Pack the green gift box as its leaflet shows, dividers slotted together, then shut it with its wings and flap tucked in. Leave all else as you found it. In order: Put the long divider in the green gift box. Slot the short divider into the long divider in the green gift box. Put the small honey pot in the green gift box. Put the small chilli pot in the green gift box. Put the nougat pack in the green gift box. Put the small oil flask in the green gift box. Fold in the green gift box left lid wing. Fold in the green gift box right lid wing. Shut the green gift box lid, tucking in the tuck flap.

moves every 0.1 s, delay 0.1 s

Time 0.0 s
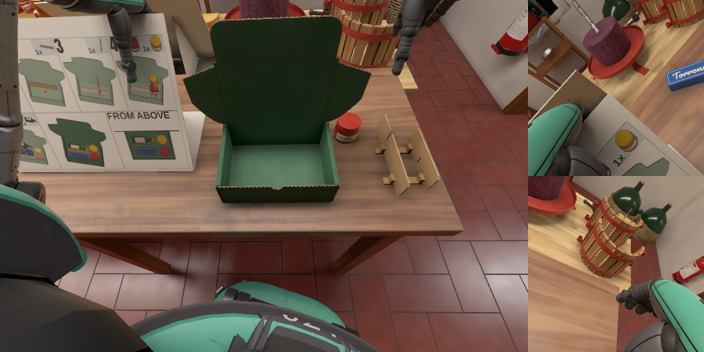C559 R559564353500600500530500596096t515488623i521606624m504606625r487607622l472604602e599550266 L444566356500600500470500405096t515512623i521394624m504394625r487393622l472396602e404575282 E517551

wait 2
Ri501500500r500489501l500498501
Ri502500500m501500500r500458494l502476507
Rm502500500r502437467l506446496
Rm502500500r503452448l507440467
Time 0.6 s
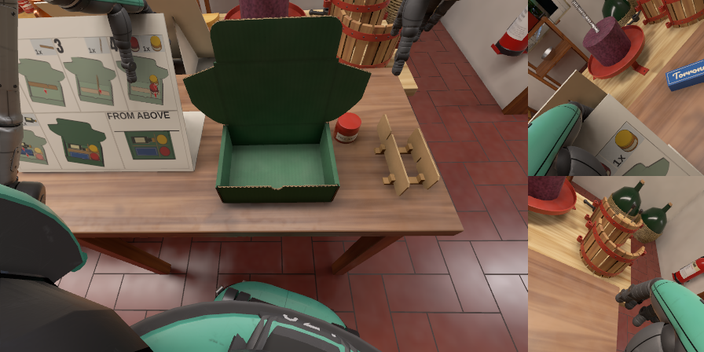C559 R559564353500600500530500596096t515488623i523605624m505606625r487574619l473587608e599550266 L444566356499600500470500405096t515512623i521394624m504394625r487393622l472396602e404575281 E517551

Ri501500500l504464455
Rl501491467
Rl500501486
Ri500498501r500500495l501501494
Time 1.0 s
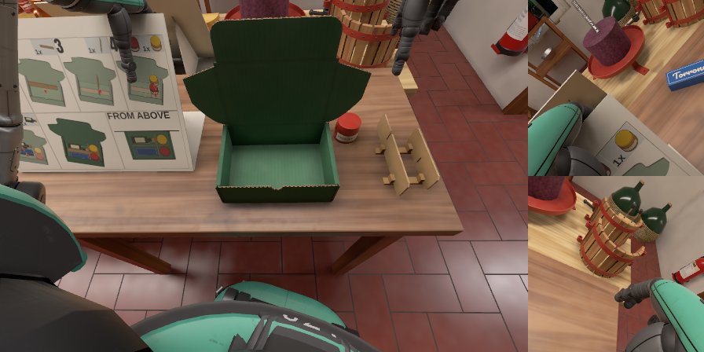C559 R559564353500600500530500596096t515488623i524605624m506606625r490540571l478538564e599550266 L444566356499600500470500405096t515512623i521394624m504394625r487393622l472396602e404575282 E517551

R501500500500495501500t500506501i500491501m500494500 L500493500e496494503
R502500499500488502500t500511501i500486501m500488500 L500484501e489484506
R503500499500484502500t500512501i500488500m500488500 L501476501e484474509
R503500499500483502500t500512500i500490500m500488500 L501470500e481467509
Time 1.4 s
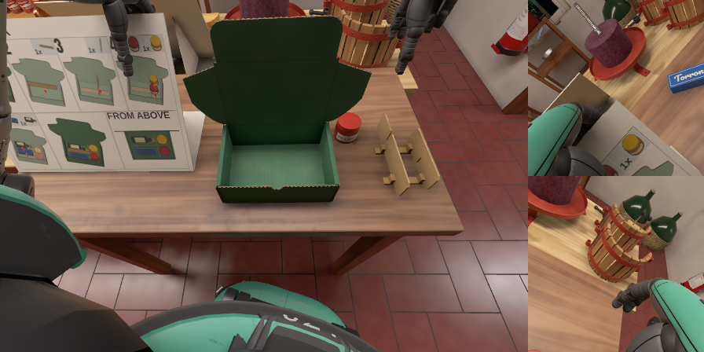C559 R559564352498600500518501598084t515496624i524593626m506597625r490540566l479539560e600551265 L444561356499600500470500405096t515512623i521394624m504394625r487393622l472396602e402572283 E517551

R503501499500482503500t500512500i500489500m500488500 L500466499e480462508
R503500499500482503500t500513500i500489500m500488500 L500462498e482459507
R503500499500482503500t500512500i500489500m500488500 L503466496502504499500e488469505
R503500499501482503500t500511500i500488500m500488500 L506475494504509497500e495488501
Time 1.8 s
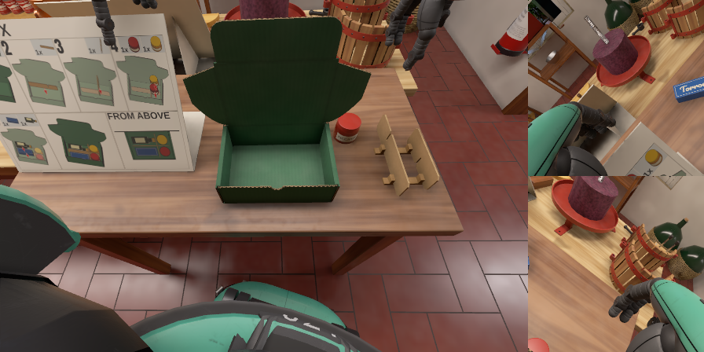C559 R560565352495600499492501600054t515512624i524579626m506582625r490540566l479539559e603552262 L445547356499600500469500405096t515512623i521394624m504394625r487393622l472396602e394556287 E517551

R503502499500483503500t500510500i500487500m500488500 L509485492505514496500
R503500500500483502500t500509500i500494500m500488500 L510490490505516496500
R502500499500482502500t500509500i500495500m500495500 L510493490505517497500
R503500499500482503500t500503500m500496500 L510494490506516497500
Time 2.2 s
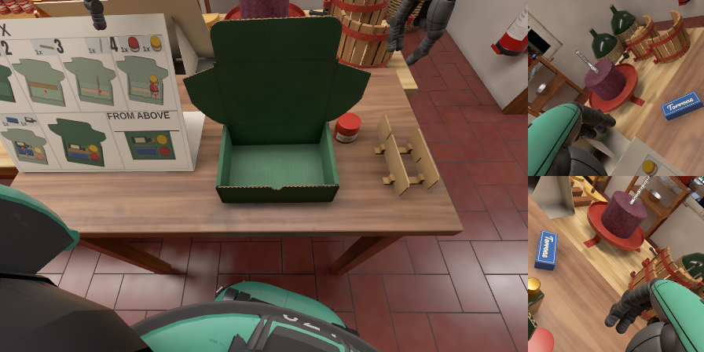C559 R562565352492600497466500594028t515524624i524567626m506567626r490540566l479539559e604552260 L449541352505600507450508414096t515512623i521394624m504394625r487393622l472396602e393554287 E517551

R503500499500482503500t500504500 L508496493504512497500
R503501499500483503500t500503499i500497499m500497499 L503498497
R503500500500483502500t501508498i500496498m500496498r500500498l500500498 L500499499500501500500
R503500500500482502500t500501500i500501500m501500500r500501500l499500500
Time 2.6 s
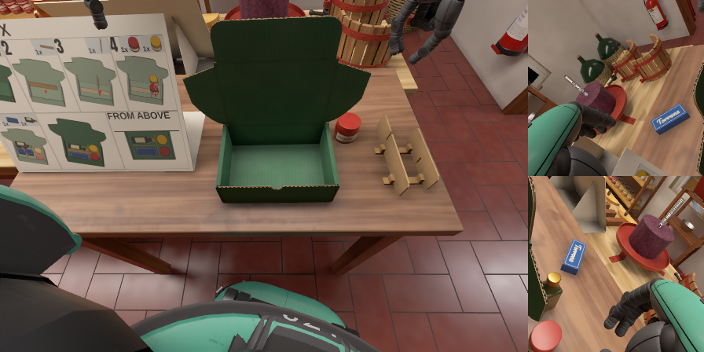C559 R563565351489599495442498582019t515529624i524563625m506564625r490540566l479539559e603552262 L451539350509599511439514422096t515512623i521394624m504394625r487393622l472396602e394558286 E517551

R502500499500482502500i500502501m500502501l500500501
R503501499500483503500i500502501m500502501r500500501 L500500500
R503501500500482503500
R503500500500482502500
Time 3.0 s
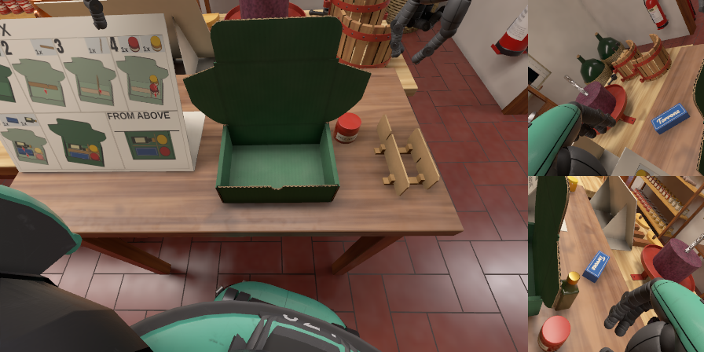C559 R564566351487599492423495563019t515530624i524564626m506564625r490540566l479539560e600551265 L451539350508599511439514422096t515512623i521394624m504394625r487393622l472396602e394558286 E517551

R502500499500482502500
R503500499500483502500
R503501500499483502500
R503500500499482502500
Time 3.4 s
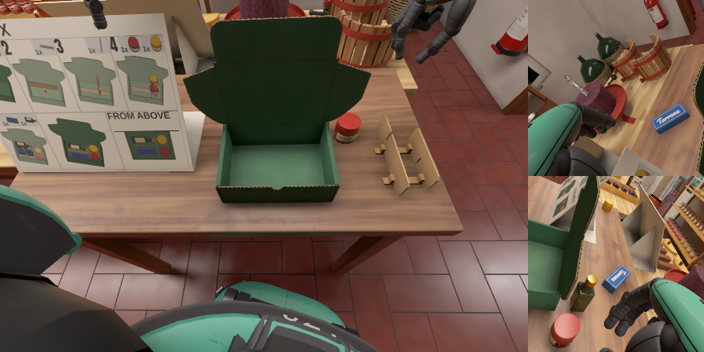C559 R565566351486598489409492541019t515530624i524564626m506564625r490540566l479539560e595547270 L451539350508599511439514422096t515512623i521394624m504394625r487393622l472396602e394558286 E517551

R503500500500482502500
R503500500500483502500
R502500500500483502500
R502500500500485501500
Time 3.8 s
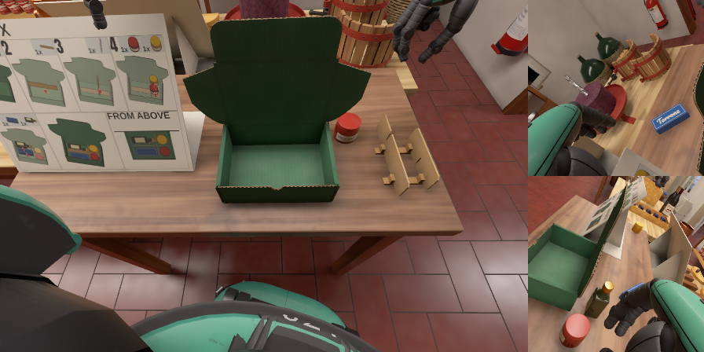C559 R566566351486598485402488515019t515530624i524564626m506564625r490540566l479539560e587539277 L451539350508599511439514422096t515512623i521394624m504394625r487393622l472396602e394558286 E517551

R501500498500490501500e466465514
R500499498500495500500
hold
hold
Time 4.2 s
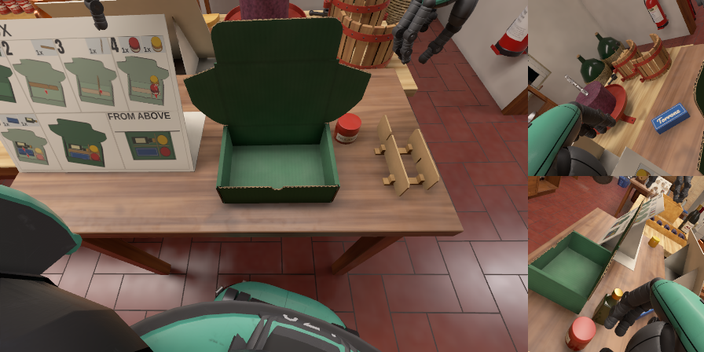C559 R566566350487598483401487503019t515530624i524564626m506564625r490540566l479539560e575526283 L451539350508599511439514422096t515512623i521394624m504394625r487393622l472396602e394558286 E517551

R501500500
hold
hold
R500489498e510504498
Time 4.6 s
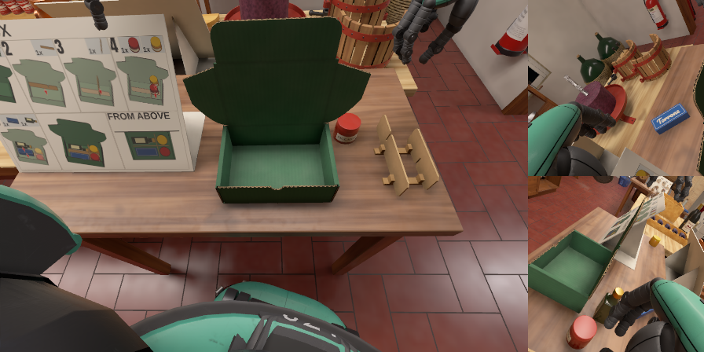C559 R567566350487598483401488503019t515530624i524564626m506564625r490540566l479539560e575526283 L451539350508599511439514422096t515512623i521394624m504394625r487393622l472396602e394558286 E517551

R500476495499500500500
R500479490
R500491484499500501500
R500501479
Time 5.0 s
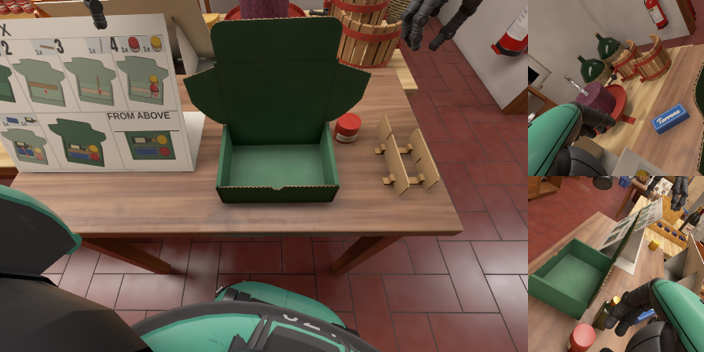C559 R566559347488598482401488503019t515530624i524564626m506564625r490540566l479539560e581529280 L451539350508599511439514422096t515512623i521394624m504394625r487393622l472396602e394558286 E517551

R500502479499500500500
R500507478498500500500e525519482
R500523476e528520477
R500538477498500501500e524526476
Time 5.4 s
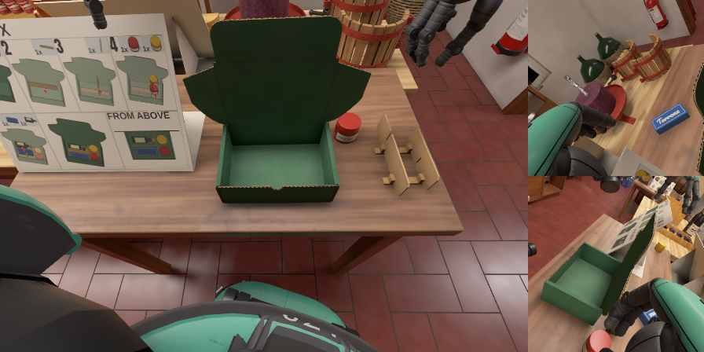C559 R566561338488597481401488503019t515530624i524564626m506564625r490540566l479539560e594541273 L451539350508599511439514422096t515512623i521394624m504394625r487393622l472396602e394558286 E517551

R500547482497500501500e513527481
R500550489e505525487
R500549494498500501500e500520491
R500547497e497517495
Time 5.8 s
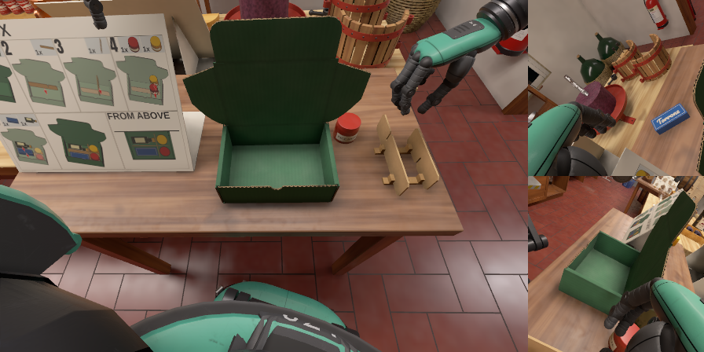C559 R566581331488597478401488503019t515530624i524564626m506564625r490540566l479539560e600551264 L451539350508599511439514422096t515512623i521394624m504394625r487393622l472396602e394558286 E517551

R500538499499499500500e495513497
R500527499e496509500
R500513500500500500500
hold
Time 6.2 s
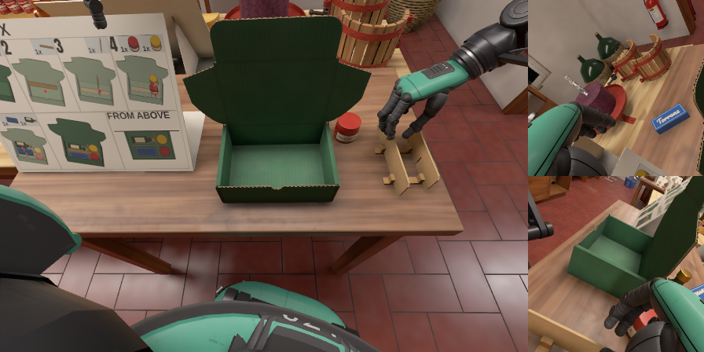C559 R566596331487596476401488502019t515530624i524564626m506564625r490540566l479539560e599557263 L451539350508599511439514422096t515512623i521394624m504394625r487393622l472396602e394557286 E517551

hold
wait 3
Li499500500m500510500r500504501
Li497500500m500534493r500524499l501512505
Li495500500m501554471r501557481l504543504
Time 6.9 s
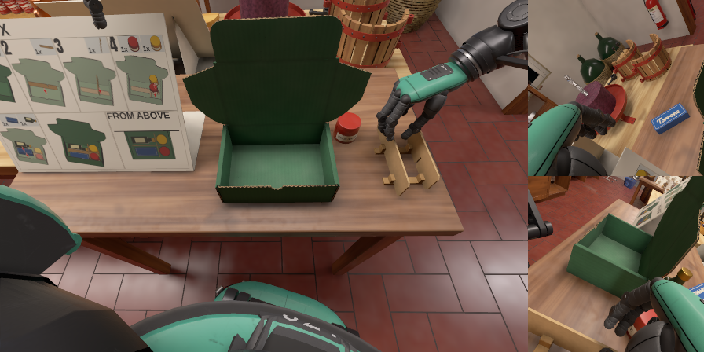C559 R566596331487596476401488503019t515530624i524564626m506564625r490540566l479539560e599557263 L451539350508599511439514422096t515512623i520394624m504401625r487397622l472396603e394557286 E517551

Li495500500m502547457r502558455l507562480
Lm501524463r503535451l505547456
Lr501509470l502519458
Lm501502493l500501480
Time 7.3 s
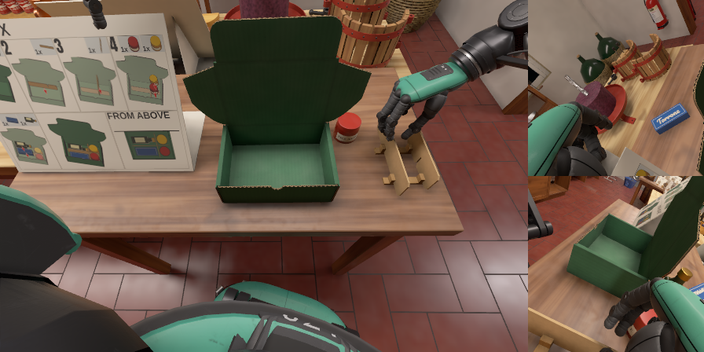C559 R566596331487596476401488503019t515530624i524564626m506564625r490540566l479539560e599557263 L451539350508599511439514422072t515512623i515395624m506456581r490460575l478462573e394557286 E517551

Lm501500495r500500495l501499493
Lr500499496l500499497
Lm500500498l501500498
Ll500500499
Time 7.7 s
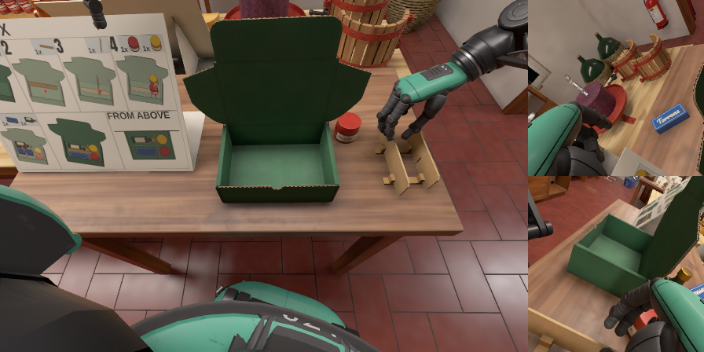C559 R566596331487596476401488503019t515530624i524564626m506564625r490540566l479539560e599557263 L451539350508599511439514422072t515512623i515395624m506456574r490460567l478461560e394557286 E517551

Lr500500499
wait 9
R499506499t500501500i500499500m500499500
R498512499500501500500t500503499i500498499m500498499r500500499l500500499
R497514499t500508498i500496499m500496499r500500497l500500498
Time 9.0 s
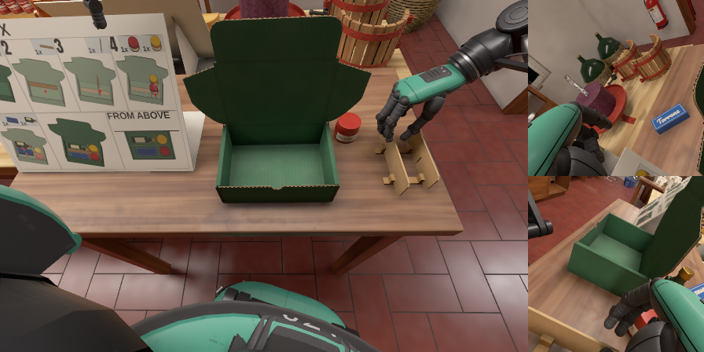C559 R566598331487596476401488503018t515530624i524564626m506564625r490540566l479539560e599558263 L451539350508599511439514422072t515512623i515395624m506456574r490460566l478461560e394557286 E517551

R498513499t500500501i500499500m500499500r499500500l501500500
R499512499t500498501i500501501m500501501r500500501l500500501
R500510500
R500506500
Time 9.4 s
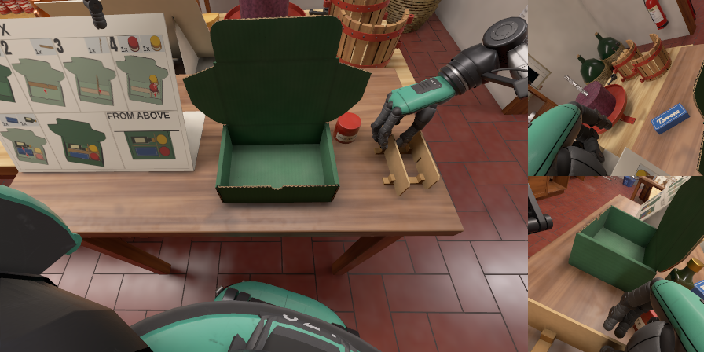C559 R565604330487596477401488503016t515532624i524563626m506562625r490540566l479539559e598560262 L451539350508599511439514422072t515512623i515395624m506456574r490460566l478461560e394557286 E517551

Rt500499500
hold
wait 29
R500500500t500505500i500494500m500495500 Lt500496501i500510502
R500501500 Lt500490502i500516502
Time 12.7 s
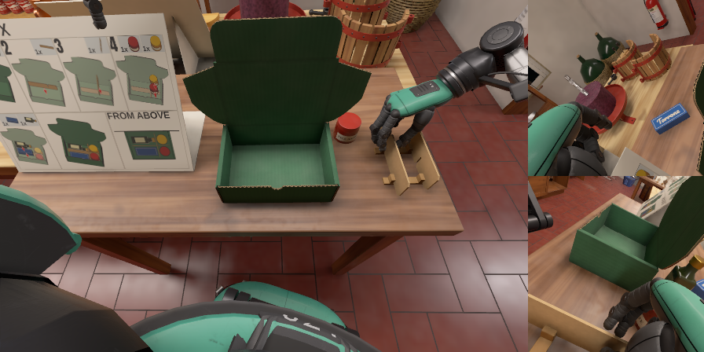C559 R565605330487596477401488503017t515531624i524563626m506563625r490540566l478539560e597561262 L451539350508599511439514422072t515512623i515395624m506456574r490460566l478461560e394557286 E517551

Rt500505500i500493500m500494500 Lt500489501i500515501
Rt500505500i500493500m500494500 Lt500487500i500511500
Rt500499500i500493500m500494500 Lt500490500i500511500
Rt500501500i500496499m500497500 Lt500489500i500511500
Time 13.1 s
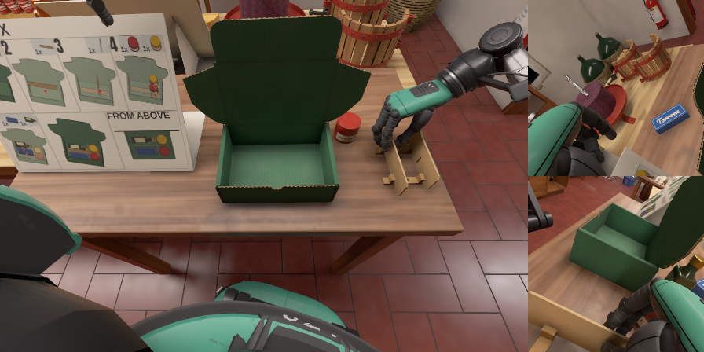C559 R565605331487596477401488503005t515536625i524555626m506556626r490540566l478539560e597561262 L451539350508599511439514422049t515499625i515413626m506456574r490460566l478461560e394557286 E517551

Rt501510496i498495497m500497497r500500499l500500499 Lt500489500i500511500
Rt503525490i497491495m499492494r500500497l501500497 Lt500490500i500512500
Rt505537481i496487492m499487491 Lt500490500i500513500
R499498500t505537481i496486492m499488493r500500497l501501497 Lt500491500i500506500
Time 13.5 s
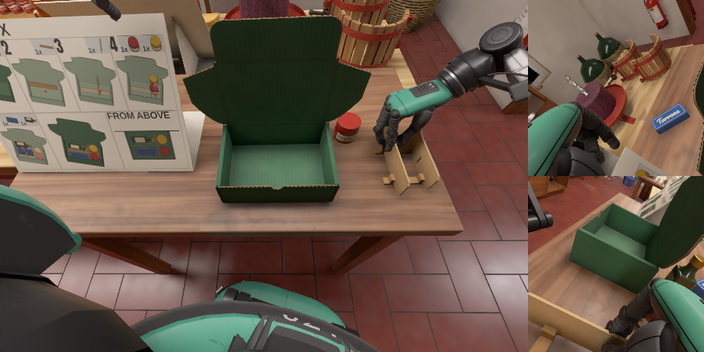C559 R565605331487596477401488503000t515536624i523549625m506550623r490540565l479539558e597561262 L451539350508599511439514422029t515486625i515427626m506457574r490460566l478461560e394557286 E517551

R499492500t505536481i497483491m500487493r500500497 Lt500490500i500505500
R499486500r500500497l500500498 Lt500499499i500503499
R499481499500503500500i494483492m500486492r500500497l500500498 Lt500492498i501512497m500500499r500500499l501500499
R500479499500507500500t505534482i496481490r500500497l500500498 Lt500498500i500501500m499500500r501500500l501500500
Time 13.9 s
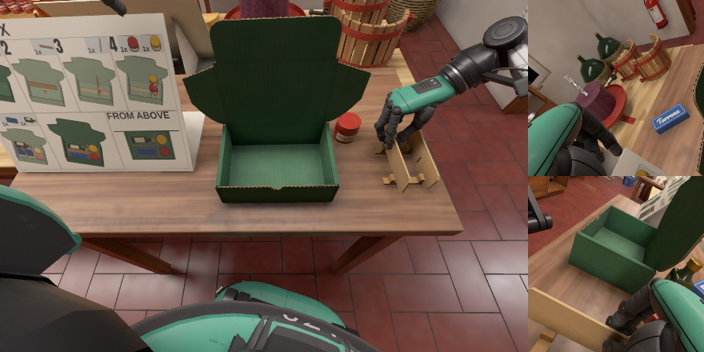C559 R565602330487596477401488503000t515539623i523551625m506551624r491540561l479540555e598560262 L451539350508599511439514422014t515476625i515436626m506457574r490460566l478461560e394557286 E517551

R501482499500512500500 Lt500497501i500497501m500500501r500500501
R501486498500517501500t504534482r499501498l500501498 Lt500498501m500500501r500500501
R500487494500519501500e520503475 Lt501493498i501505498m500500499r500500499l500500499
R500487490500519500500e521501472 Lt500498500i500499500m500500499r500500499l499500500
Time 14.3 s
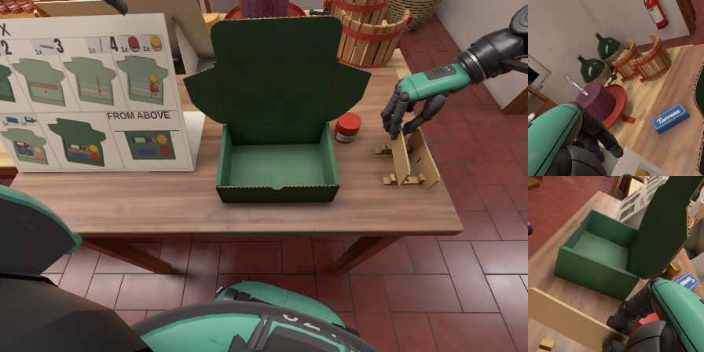C559 R565594330483596479403488520000t515539624i522551625m506551624r490540558l479540553e603560257 L451539350508599511439514422010t515472625i516437625m506456575r490460566l479461560e394557286 E517551

R499489489500519500500i496482491m498485491r500501499l500501499e519502471 Ll500500501
R499492490500519501500e517502472 Li499496501m500500501r500500501l500500501
R499495492500519501500
R500495493500518500500r500502499
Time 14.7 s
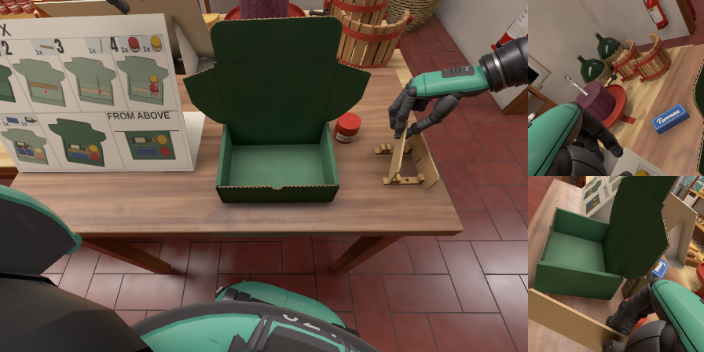C559 R565590326478596485413488547000t515539624i524551625m507551624r490541557l478541551e611561245 L451539350508599511439514422008t515470625i516437625m506456574r490460566l479461560e394558286 E517551

R499495492500518500500
R499495492500519501500
R499495491500519501500
R499495491500518500500
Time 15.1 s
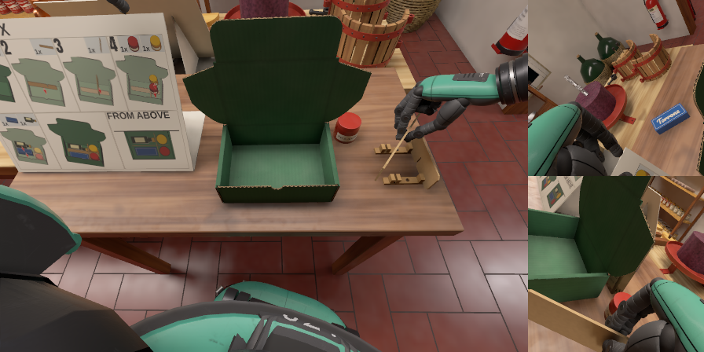C559 R564588324474596491429487569000t515539624i524550625m507551624r490543556l478542551e617560234 L451539350508599511439514422009t515470625i515437625m506456575r490460566l478461560e394557286 E517551

R499495491500518500500
R499494491501519500500
R499495490500519500500
R498495490500519500500i495484492m498484490
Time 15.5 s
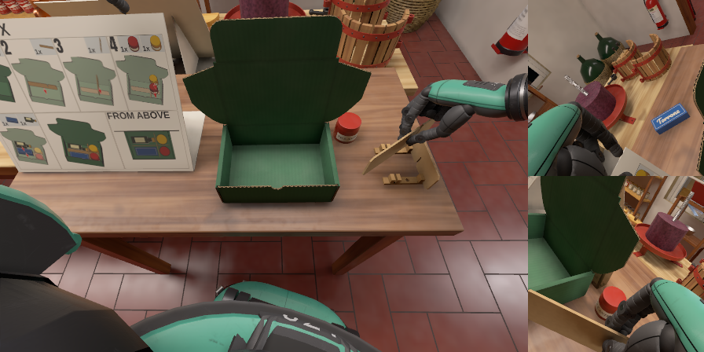C559 R564585320473596499451487586000t515539624i524550625m507551624r490543556l478542551e621556223 L451539350508599511439514422009t515470625i515437625m506456575r490460566l478461560e394557286 E517551

R498494490500519500500
R499494490500519500500
R499495490500519500500
R498495490500518500500
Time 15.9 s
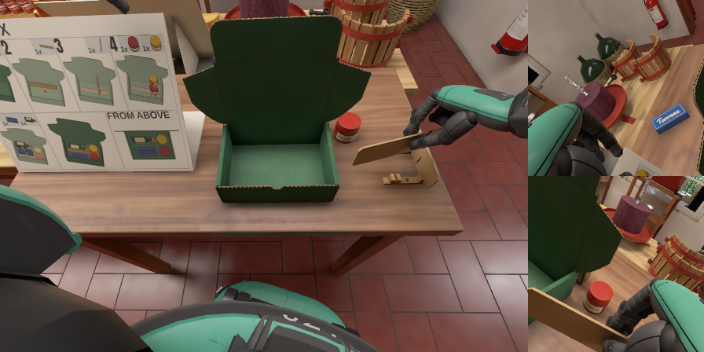C559 R563583316474596507477487597000t515539624i523551625m506551624r490543556l478542551e623552216 L451539350508599511439514422009t515470625i515437625m506456575r490460566l478461560e394557286 E517551

R498494490500518500500
R499494490500518500500
R499496494500511501500
R499499498500504501500
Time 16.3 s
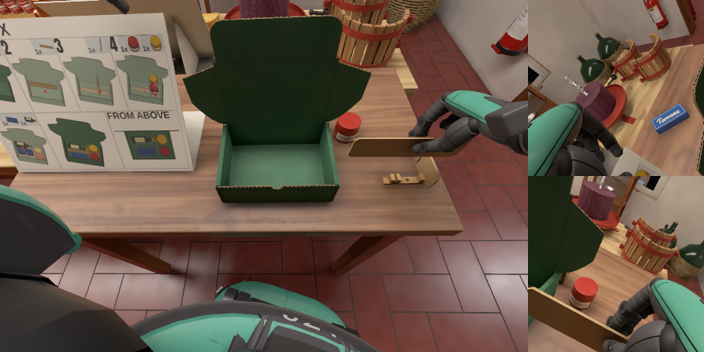C559 R563581312477596514504486599000t515539624i523551625m506551624r490543556l478542551e624550213 L451539350508599511439514422009t515470625i515437625m506456575r490460566l478461560e394557286 E517551

R500500500
hold
hold
B499505501
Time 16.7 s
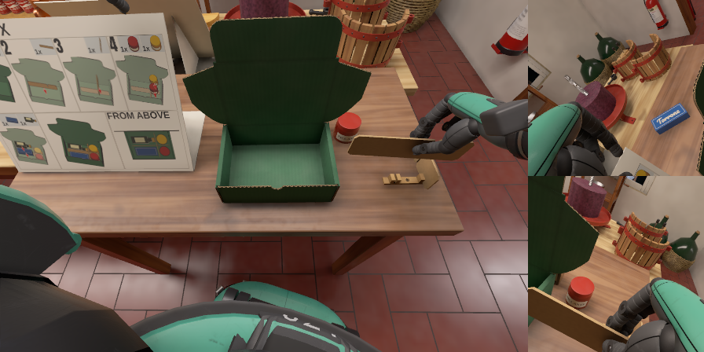C559 R562581311477596515508486599000t515539624i523551625m506551624r490543556l478542551e624550213 L451539350508599511439514422009t515470625i515437625m506456575r490460566l478461560e394557286 E517551

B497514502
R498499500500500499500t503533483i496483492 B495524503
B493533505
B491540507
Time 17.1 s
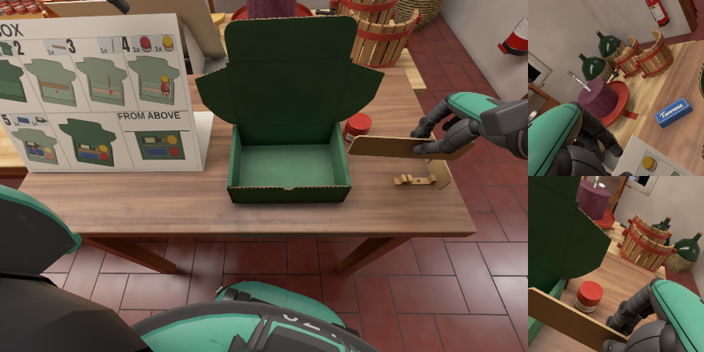C559 R562581311477596515508486599000t515539623i524551625m506551624r490543556l478542551e625550212 L451539350508599511439513422009t515470625i515437625m506456575r490460566l478461560e395557286 E517551

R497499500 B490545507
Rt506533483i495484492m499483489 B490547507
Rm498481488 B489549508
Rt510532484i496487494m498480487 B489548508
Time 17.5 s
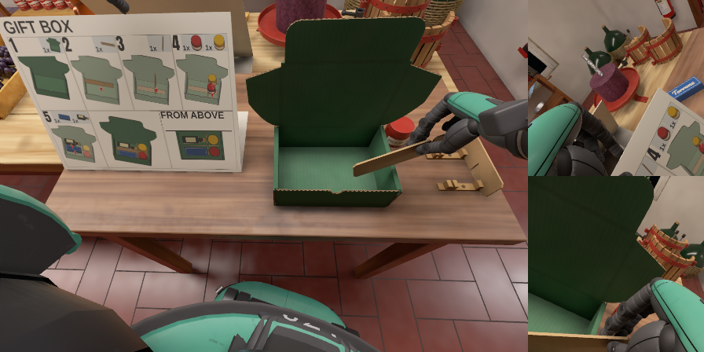C559 R562581311477596515508486599000t509540623i524548624m506553625r490543556l478542551e626550212 L451539350508599511439514422009t515470625i515437625m506456575r490460566l478461560e397557286 E517551

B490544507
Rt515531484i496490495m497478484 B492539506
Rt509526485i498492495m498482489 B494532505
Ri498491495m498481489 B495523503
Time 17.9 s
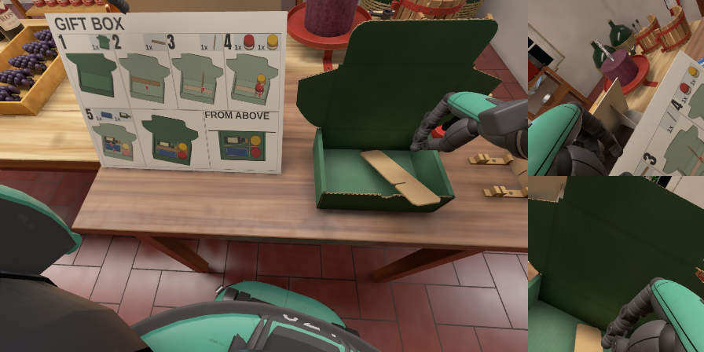C559 R563580311478596515508486599000t510548620i520542622m507554625r490543556l478542551e626550213 L451539350509599511439514422009t515470625i515437625m506456575r490460566l478461560e397557286 E517551

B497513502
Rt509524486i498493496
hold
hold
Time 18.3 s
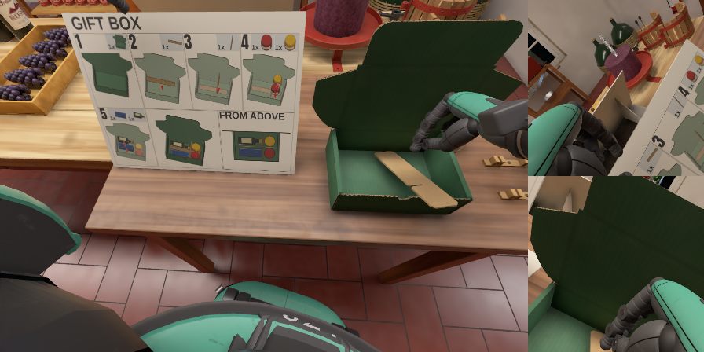C559 R563580311478596515508486599000t511549620i521539621m505555626r490543556l478542551e624550213 L451539350509599511439514422009t515470625i515437625m506456575r490460566l478461560e394558286 E517551

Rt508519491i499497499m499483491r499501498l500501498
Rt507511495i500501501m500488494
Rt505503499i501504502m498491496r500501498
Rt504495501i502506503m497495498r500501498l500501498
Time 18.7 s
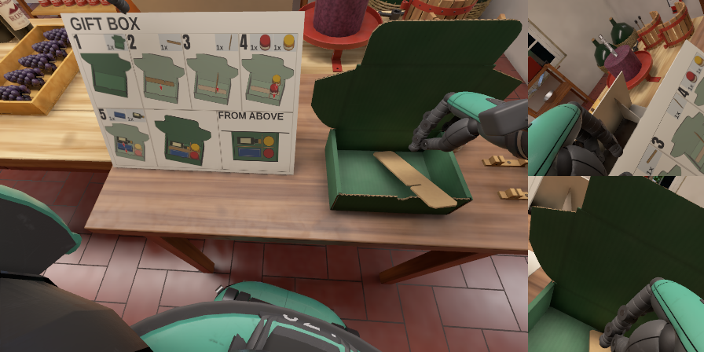C559 R563580311477596515508486599000t512549620i522542622m508556627r489544554l478543549e624550213 L451539350508599511439514422009t515470625i515437625m506456575r490460566l478461560e394557286 E517551

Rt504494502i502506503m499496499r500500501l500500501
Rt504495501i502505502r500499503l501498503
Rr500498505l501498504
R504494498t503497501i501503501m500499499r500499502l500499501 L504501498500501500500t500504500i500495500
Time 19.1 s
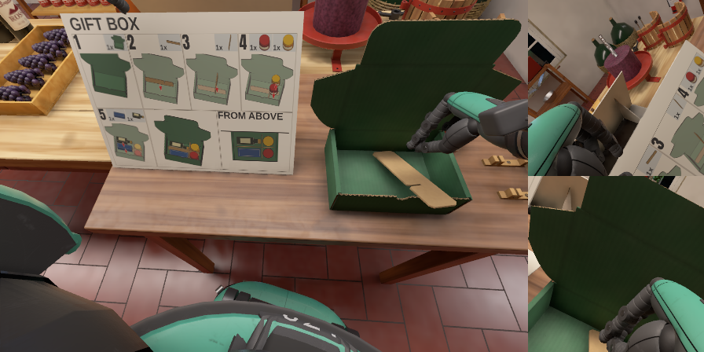C559 R562581311477596515508486599000t512544621i524546624m506554627r490543556l478542551e624550213 L451539350508599511439514422009t515470625i515437625m506456575r490460566l478461560e394557286 E517551

R513483493t503490502i503510503m500506500r500499502l500500501 L514505493499503500500t500510500i500490500
R523476489502499499500t503483502i503518502m500515501r500498506l501498505 L526509488499505501500t500515500i500485500
R530477485504497498500t501482501i501518500m500516500r500499505l501499504 L537512484498506502500t500517500i500483500
R530481484508494496500t500489501i500514500m500510499 L543514481498507502500t500513500i500487500
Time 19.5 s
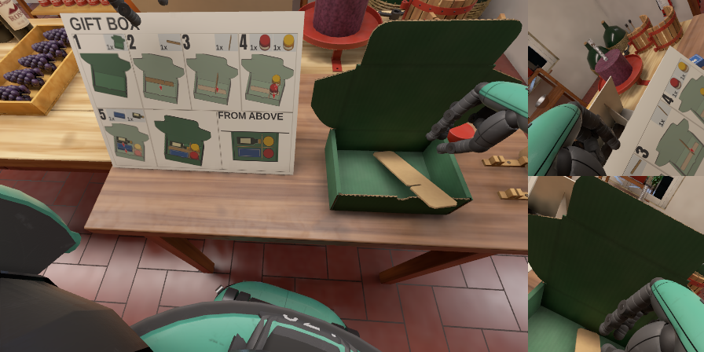C559 R569573308478596517507484599015t515531623i526558627m506564627r490540561l478540555e626542207 L459542346508599509435512425027t515482625i515424625m506456575r490460566l478461560e395558287 E517551

R525485487511492495500i499508500r500500502l500500502 L545516480498508501500
R520488488513491494500r500500502 L545517480498508501500
R520489488514491493500i499501499r500500502 L545517480497508501500e522509516
R521489488514491494500t500501500r500500502l500500502 L545516480497508501500
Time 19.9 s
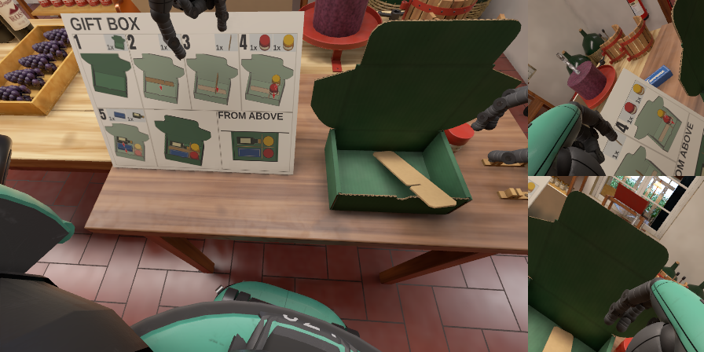C559 R580567303484594531493468594032t515523624i525569626m506570626r490541564l478540557e622515190 L479549337505600505426507433042t515493625i515414625m506456575r490460566l478461560e400559292 E517551

R523489488513491495500i499500499m500499499 L543515481498508501500
R524489488513492494500l501500501e465434504 L541514482498508501500
R523489489513491493500l501500501e473458505 L541515482498508500500
R526488487514490494500e482478500 L544516481498508501500
